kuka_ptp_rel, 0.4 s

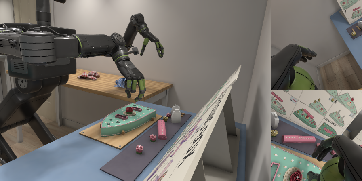R joints 88 20 -85 97 -128 98 -87, 533 -52 904, -1 0 -100, 94 -35 -1, 31, tips 16 24 124, 23 69 125, 6 70 125, -10 40 65, -21 39 59. L joints 64 66 -23 111 72 -103 29, 449 369 1045, 0 0 -100, -100 0 0, 96, tips 15 12 123, 21 -106 124, 4 -106 125, -13 -107 122, -28 -104 102. Torso joints 325. Base. Camera 809 -706 1104, -37 90 -24, 92 39 6

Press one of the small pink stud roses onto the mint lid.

R: PTP_REL {A1 -0.60, A2 2.69, A3 0.77, A4 -13.64, A5 -0.91, A6 -9.76, A7 -13.19}
R: GRIP(30.9)
R: SET_ring({ring_x 0.1, ring_y 0.0, ring_z 1.3})
L: PTP_REL {A1 -1.23, A2 0.66, A3 0.31, A4 0.48, A5 0.12, A6 0.98, A7 0.10}
SET_torso({t1 4.5})
